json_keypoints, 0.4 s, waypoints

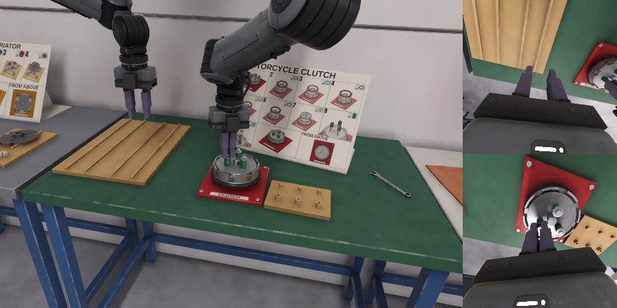R 164 -36 100, 0 1 -100, 45 -89 -1, 9. L 181 213 177, 0 0 -100, 8 -100 0, 32. Base. Camera -579 -187 488, 87 17 -46, 20 -98 3
{"right": {"points": [164.2, -36.9, 219.6, 157.6, -23.1, 99.7, 170.5, -48.8, 99.5]}, "left": {"points": [180.3, 212.7, 297.0, 182.8, 187.1, 177.0, 178.6, 238.7, 177.1]}, "base": [0.0, 0.0, 0.000]}

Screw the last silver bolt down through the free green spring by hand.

{"right": {"points": [163.9, -37.5, 219.0, 163.2, -17.0, 99.0, 165.4, -57.7, 99.0]}, "left": {"points": [180.1, 211.0, 297.3, 182.7, 185.3, 177.3, 178.5, 236.9, 177.3]}, "base": [-0.5, 0.2, 0.000]}
